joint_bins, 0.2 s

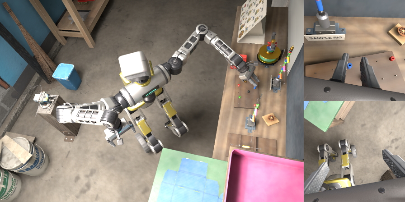R joints -3 131 39 107 -39 103 -141, 298 -272 353, 0 0 -100, 0 -100 0, 110. L joints 77 112 -90 109 -112 36 33, 373 601 86, 65 28 -71, 39 -92 0, 25. Torso joints 264. Base. Camera 863 -241 1388, -52 16 -84, 55 82 -19

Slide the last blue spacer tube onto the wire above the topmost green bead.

128 128 128 128 128 128 128 255 127 127 124 125 127 123 128 59 128 128 128 128
